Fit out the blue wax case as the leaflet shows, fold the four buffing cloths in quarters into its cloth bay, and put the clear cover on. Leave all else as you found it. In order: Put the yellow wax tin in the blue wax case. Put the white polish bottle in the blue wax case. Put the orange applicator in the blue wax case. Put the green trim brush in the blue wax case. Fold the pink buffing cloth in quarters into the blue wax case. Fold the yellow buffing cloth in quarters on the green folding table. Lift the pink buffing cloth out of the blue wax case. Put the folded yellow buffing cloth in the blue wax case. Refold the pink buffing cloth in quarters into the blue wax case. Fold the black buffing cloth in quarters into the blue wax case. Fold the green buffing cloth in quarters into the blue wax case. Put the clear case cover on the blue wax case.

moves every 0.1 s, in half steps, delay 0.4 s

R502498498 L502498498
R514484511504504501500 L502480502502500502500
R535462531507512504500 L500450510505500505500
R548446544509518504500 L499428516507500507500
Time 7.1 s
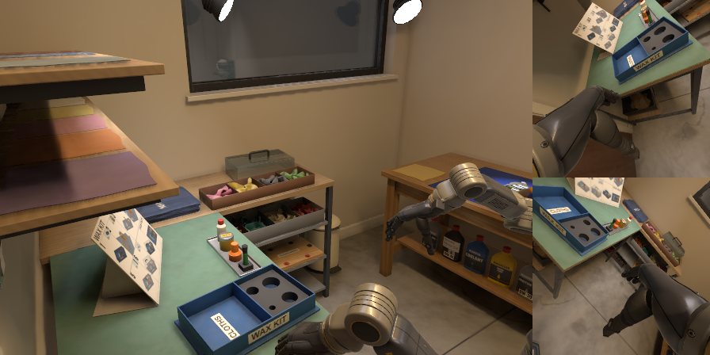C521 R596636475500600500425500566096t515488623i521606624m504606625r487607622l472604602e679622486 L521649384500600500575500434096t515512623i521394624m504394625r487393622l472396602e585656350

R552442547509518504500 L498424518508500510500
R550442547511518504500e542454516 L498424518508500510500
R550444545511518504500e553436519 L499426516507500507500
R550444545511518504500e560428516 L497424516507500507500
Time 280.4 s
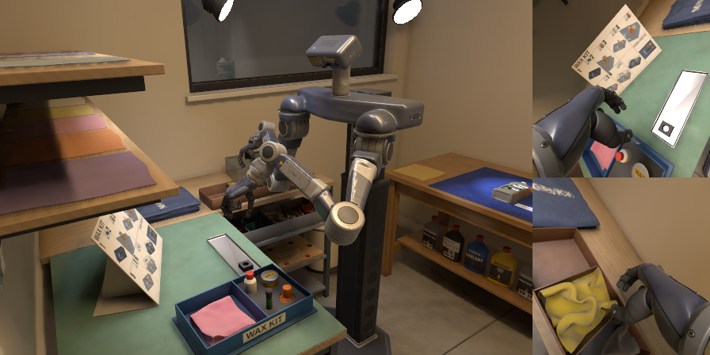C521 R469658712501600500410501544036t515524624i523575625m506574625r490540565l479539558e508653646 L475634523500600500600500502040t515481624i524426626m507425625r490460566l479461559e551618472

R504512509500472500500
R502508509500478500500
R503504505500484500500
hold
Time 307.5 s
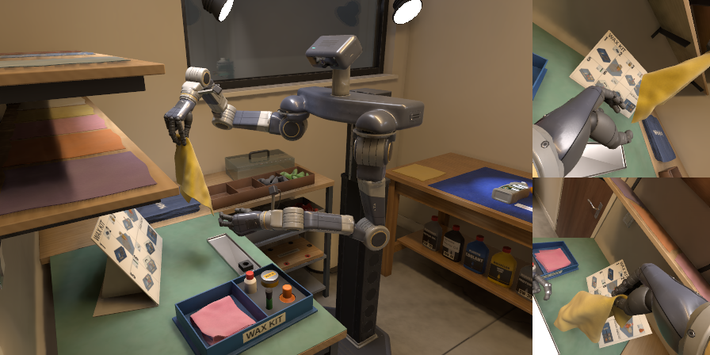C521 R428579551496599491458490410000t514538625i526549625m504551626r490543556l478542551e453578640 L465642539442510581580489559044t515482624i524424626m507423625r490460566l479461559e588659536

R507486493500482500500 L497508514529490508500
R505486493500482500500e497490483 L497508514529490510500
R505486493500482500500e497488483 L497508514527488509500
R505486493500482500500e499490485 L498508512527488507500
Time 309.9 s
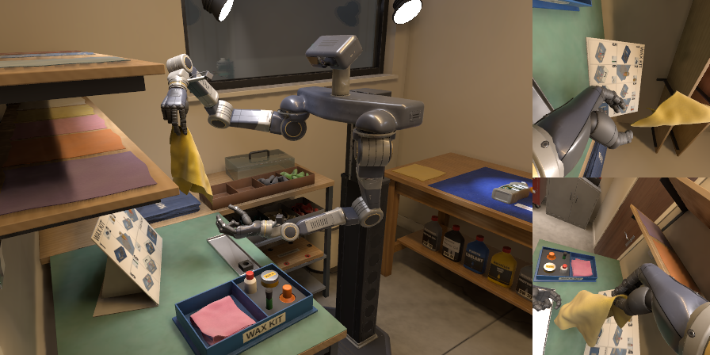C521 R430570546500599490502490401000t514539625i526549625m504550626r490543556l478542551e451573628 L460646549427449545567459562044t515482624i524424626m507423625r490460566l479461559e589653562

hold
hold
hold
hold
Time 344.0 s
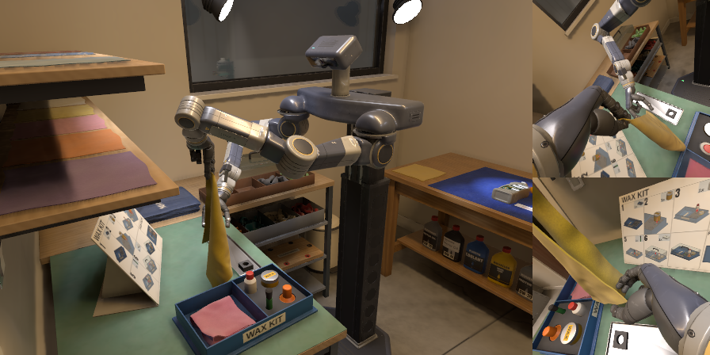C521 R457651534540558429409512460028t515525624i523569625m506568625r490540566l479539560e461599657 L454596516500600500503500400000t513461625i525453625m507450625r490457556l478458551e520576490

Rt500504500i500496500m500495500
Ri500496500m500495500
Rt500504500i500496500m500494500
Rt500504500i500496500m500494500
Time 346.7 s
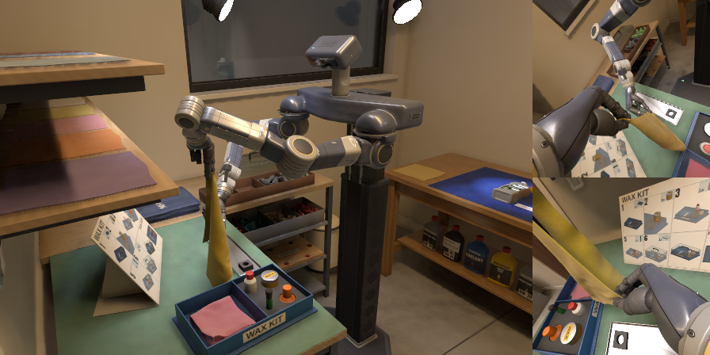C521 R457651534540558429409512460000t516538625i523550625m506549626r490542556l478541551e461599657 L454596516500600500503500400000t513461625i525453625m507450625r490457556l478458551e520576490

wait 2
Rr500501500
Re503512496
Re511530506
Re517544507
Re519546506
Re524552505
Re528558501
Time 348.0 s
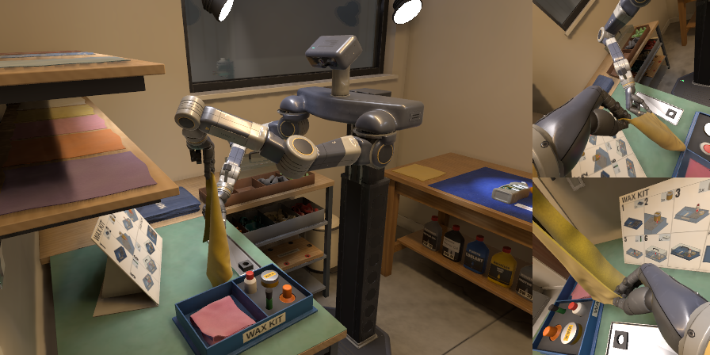C521 R457651534540558429409512459000t516538625i523550625m506549626r490543556l478542551e468613659 L454596516500600500503500400000t513461625i525453625m507450625r490457556l478458551e520576490

Re545568480
R502498500502500500500e539556479 L504500499500498500500
R499498506504500503500e520526490 L506502499500492500500
R495498513505498505500e501498504 L506506499500486500500
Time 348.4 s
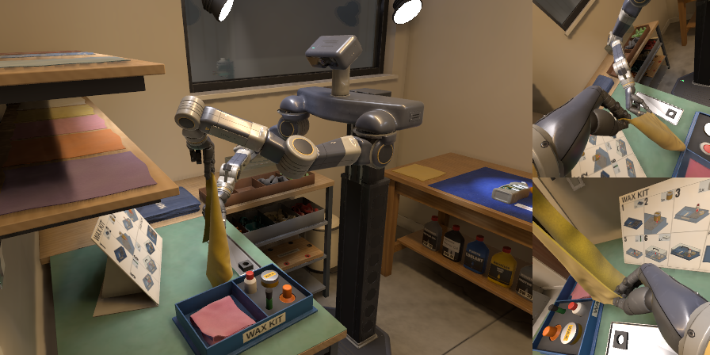C521 R457651534540558429409512459000t516538625i523550625m506549626r490543556l478542551e476627658 L454596516500600500503500400000t513461625i525453625m507450625r490457556l478458551e520576490

R492496521507498505500 L508508500502478500500e520518469
R489494526509498506500 L510508500502472500500e525522464
R488494528509496508500 L512510500502470500500e527526465
R488492528509496508500 L510510500502470500500e524524470
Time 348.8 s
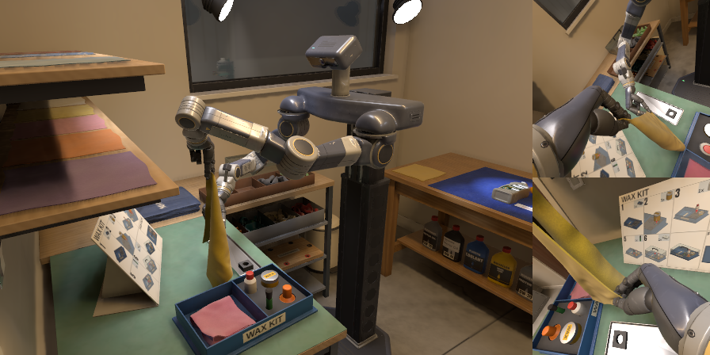C521 R456651535539560430409512459000t516538625i523550625m506549626r490543556l478542551e482634657 L455597516500600500507500400000t513461625i525453625m507450625r490457556l478458551e522578488

R489492526511498508500 L510510500502470498500e526522472
R487490526511498506500 L510510500502470498500
R487490524509496506500 L508510500502470500500
R489490524509496508500 L508510500502470500500
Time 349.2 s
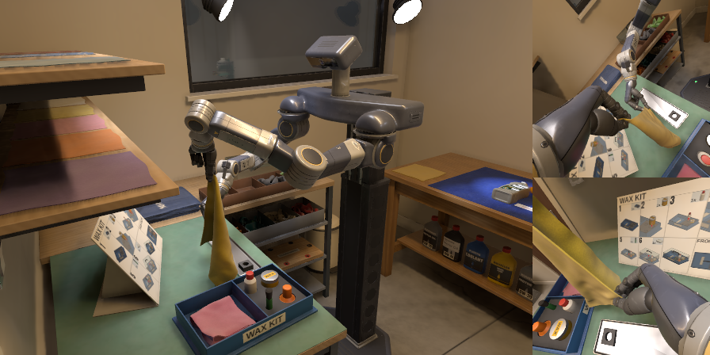C521 R453651541538566435410510458000t516538625i523550625m506549626r490543556l478542551e480629661 L456599516500600501527501404000t513461625i525453625m507450625r490457556l478458551e528583480

R489488524511496508500 L510510500502470500500
R489484522509498508500 L510510500500470500500
R490484520509498508500 L510510500500470498500
R490484520511496508500 L510510500502470498500
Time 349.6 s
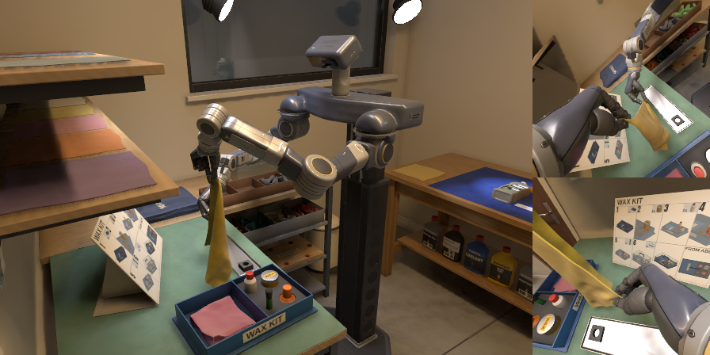C521 R450649548535573441410508457000t516538625i523550625m506549626r490543556l478542551e478624664 L457602516501600502551502414000t513461625i525453625m507450625r490457556l478458551e533588475

R490484520511496506500 L508510500502470500500e526508483
R490484518509498506500 L508510500502470500500
R492484519509498508500e488470508 L510510500502470500500
R492482519509496508500 L510510500500470500500
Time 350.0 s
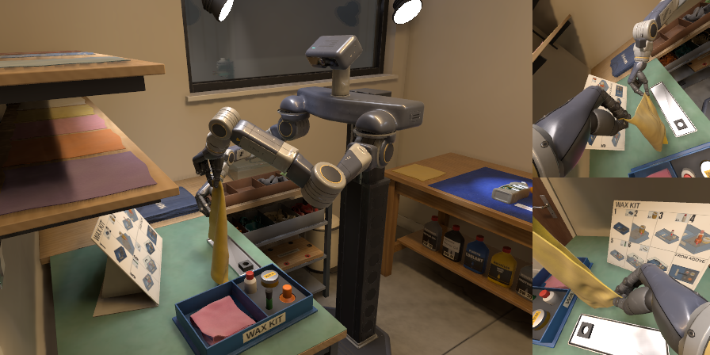C521 R447646553532579448411506455000t516538625i523550625m506549626r490543556l478542551e476619666 L459604516501600503569502428000t513461625i525453625m507450625r490457556l478458551e538591471

R491480516509496508500 L510510500500470498500
R491480515511498508500 L510510500502470498500
R493480515511498506500 L510510500502470500500
R493478513509496506500 L509510498500470500500e516498491
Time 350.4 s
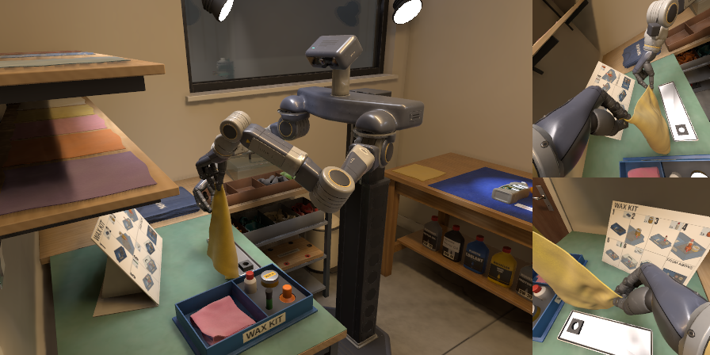C521 R445643557529584453411505454000t516539625i523550625m506549626r490543556l478542551e474612668 L460607516500600505582503443000t513461625i525453625m507450625r490457556l478458551e543592468

R493476513509496508500 L508510500500472500500e512490492
R493478513511498508500 L510510500500472500500
R494478511509498508500 L510510500502470500500
R494476511509496508500 L510510500502470498500
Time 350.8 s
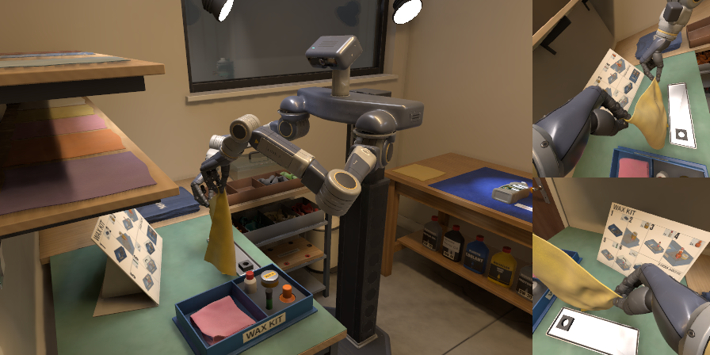C521 R442639561525589461412504452000t516539625i523550625m506549626r490543556l478542551e472607669 L462609516500600506594502466000t513461625i525453625m507450625r490457556l478458551e546593466

R494476511511496508500 L510510500502470498500
R494474509511498506500 L508510502500470500500
R495474507509498506500 L508510500500470500500
R495474507509496508500e491468496 L510510500502470500500
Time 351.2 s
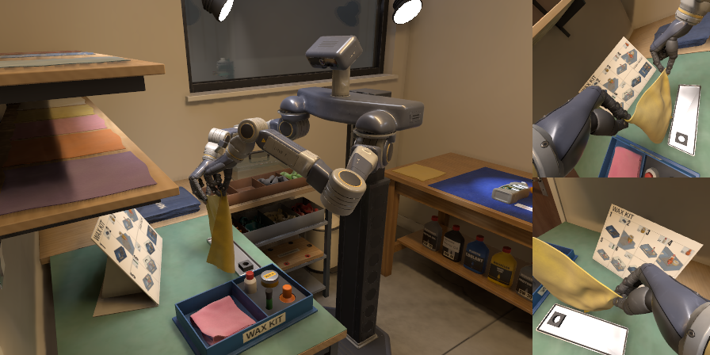C521 R440635563521592467413502451000t516539625i523550625m506549626r490543556l478542551e470601669 L463612516499600506599502485000t513460625i525453625m507450625r490457556l478458551e548592465

R497474505509496508500 L510510500502470498500
R497472505509498508500 L510510500500470498500
R497472504511498508500 L510510502500470500500
R498472502511498506500 L508510502500470500500e486490507
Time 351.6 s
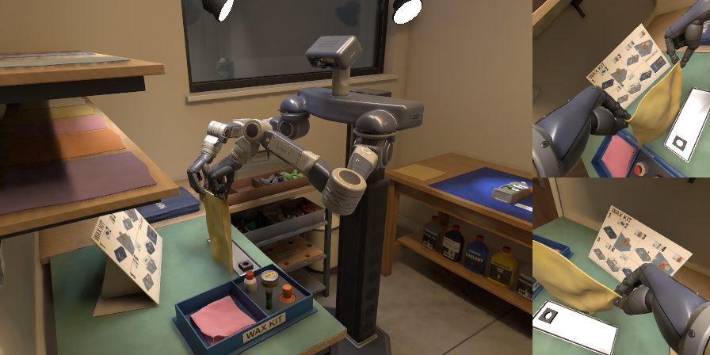C521 R438630565517595474414502449000t516539625i523550625m506549626r490543556l478542551e468595668 L464614516498600507600502507000t513460625i525453625m507450625r490457556l478458551e548591465

R500472500509496506500 L508510500502470498500e486486507
R500472500509496508500i497489495 L508510500502472498500
R500478500507498505500 L508508500500478500500
R502484500505500503500 L508504500500484500500
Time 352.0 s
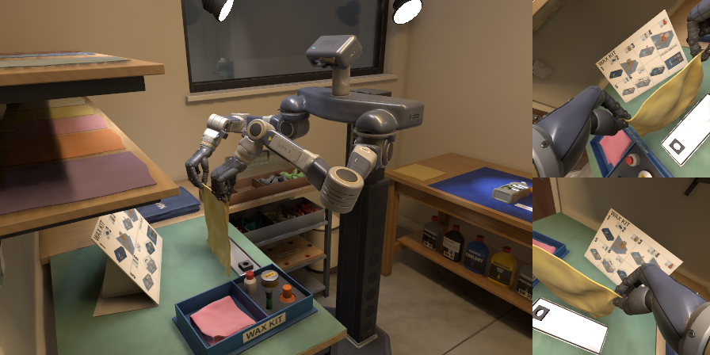C521 R437624567512598482415501447000t516539625i523550625m506549626r490543556l478542551e466588666 L466617516496600507595501530000t513460625i525453625m507450625r490457556l478458551e546590466

hold
R504496499
L502498500
hold
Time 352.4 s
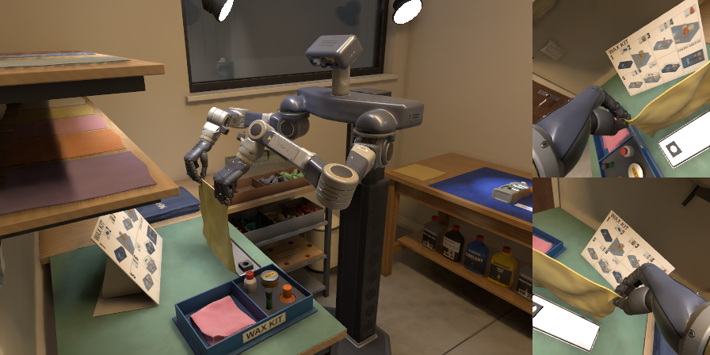C521 R436619567508599488416500446000t516539625i523550625m506549626r490543556l478542551e465583665 L467619516496600507588500547000t513460625i525453625m507450625r490457556l478458551e543589468

hold
hold
hold
hold
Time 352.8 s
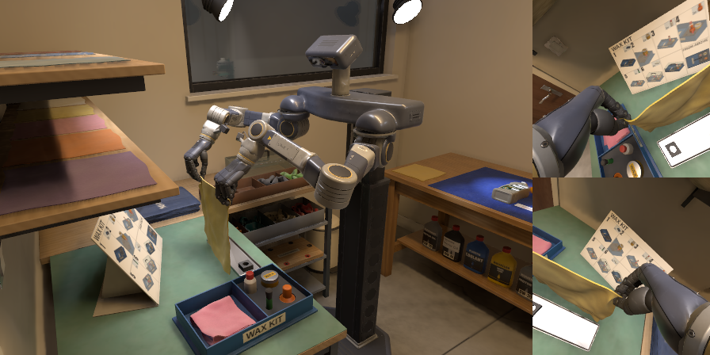C521 R436618567508599489416500446000t516539625i523550625m506549626r490543556l478542551e464583664 L467619516496600507587500549000t513460625i525453625m507450625r490457556l478458551e543588468

hold
hold
hold
hold
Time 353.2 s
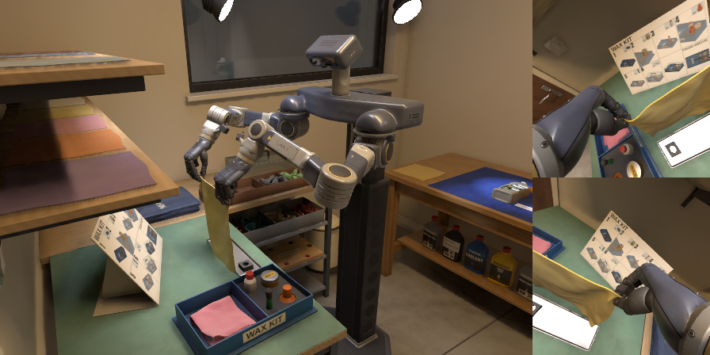C521 R436619567508599489416500446000t516539625i523550625m506549626r490543556l478542551e464583664 L467619516496600507587500549000t513460625i525453625m507450625r490457556l478458551e543588468

hold
hold
hold
hold
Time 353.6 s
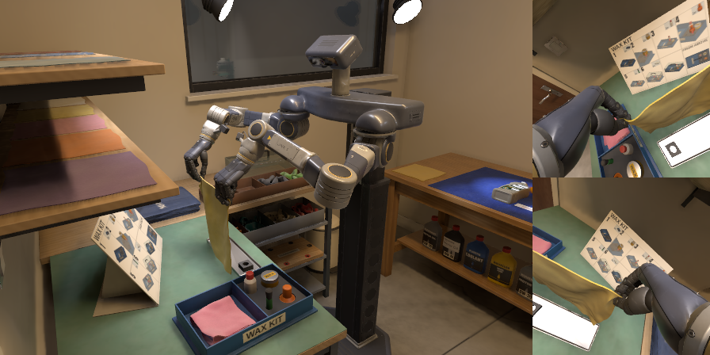C521 R436619567508599489416500446000t516539625i523550625m506549626r490543556l478542551e464583664 L467619516496600507587500549000t513460625i525453625m507450625r490457556l478458551e543588468

hold
hold
hold
hold
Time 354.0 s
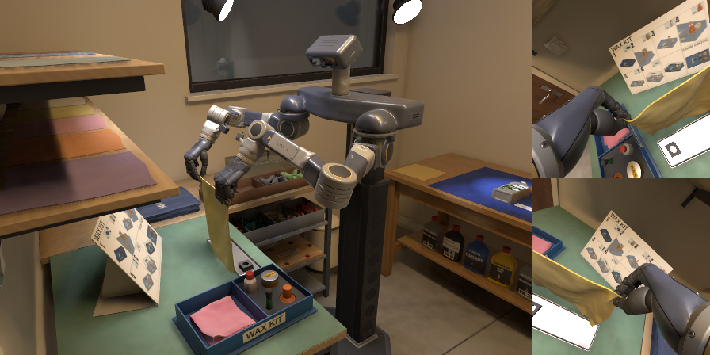C521 R436619567508599489416500446000t516539625i523550625m506549626r490543556l478542551e464583664 L467619516496600507587500549000t513460625i525453625m507450625r490457556l478458551e543588468

hold
hold
R495504495 L496504497
R487508491 L491510492
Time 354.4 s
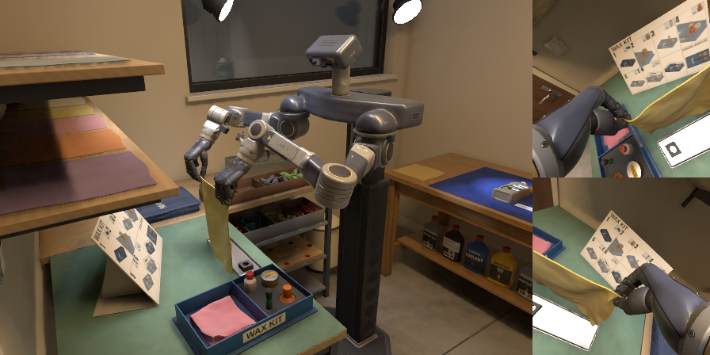C521 R436619567508599489416500446000t516539625i523550625m506549626r490543556l478542551e464583664 L467619516496600507587500549000t513460625i525453625m507450625r490457556l478458551e543588468

R482512488 L484520489
R480516486 L478526486
R478522486e490506488 L478526486
R480524486500500502500 L482526486
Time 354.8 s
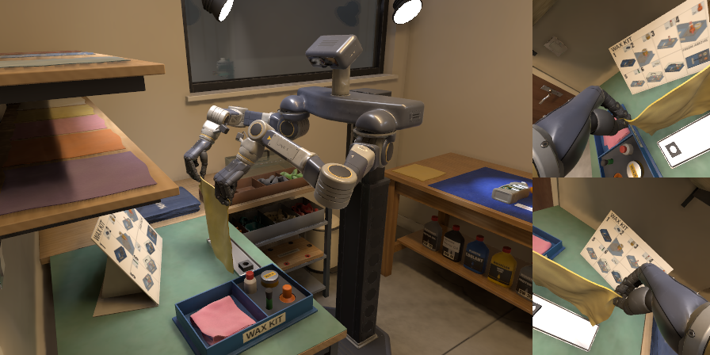C521 R435619566508599489416501446000t516539625i523550625m506549626r490543556l478542551e464583663 L466619516496600507587500549000t513460625i525453625m507450625r490457556l478458551e543589468

R480522488 L484526489
R482524488 L484526489
R482526488 L480528488e495508505
R482528488 L478528486
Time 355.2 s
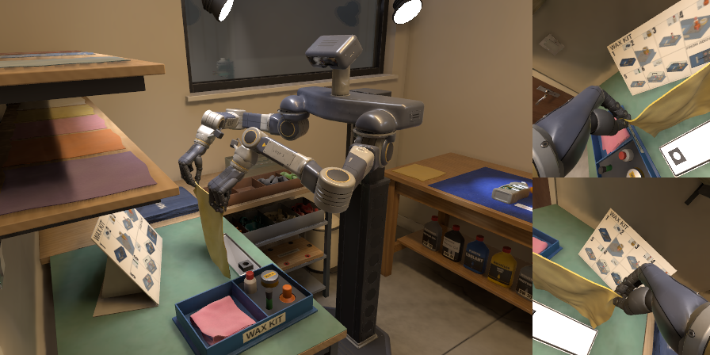C521 R430624563508599489416501446000t516539625i523550625m506549626r490543556l478542551e462585660 L461625512496600507587500549000t513460625i525453625m507450625r490457556l478458551e543593468

R482528488 L478526486
R482526488 L480526488
R482524488 L478524488
R482524488 L476524485
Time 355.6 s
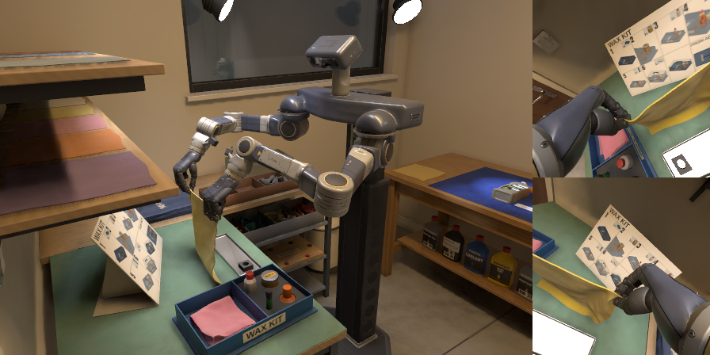C521 R425629561507599489416500446000t516539625i523550625m506549626r490543556l478542551e460589658 L457631510496600507587500549000t513460625i525453625m507450625r490457556l478458551e542595469

R482526488 L476524485
R482526488 L478524486
R482524488e493508484 L480522486
R482524488 L480522486e490506508
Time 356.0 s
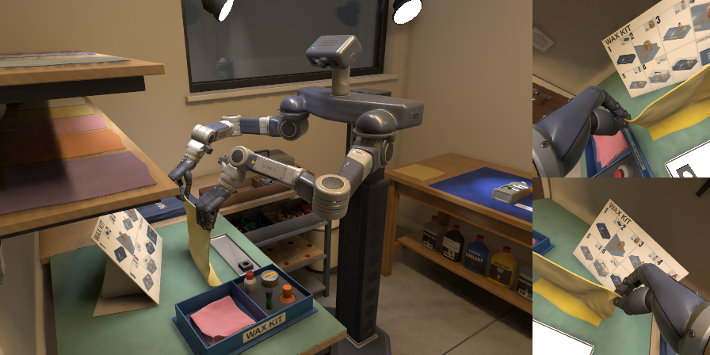C521 R420636558507599489416500446000t516539625i523550625m506549626r490543556l478542551e459592655 L450638506496600507587500549000t513460625i525453625m507450625r490457556l478458551e541598471

R480524490 L478524486e490504508
R482524488 L476524485
R482524488 L476524485
R482524488 L478522486
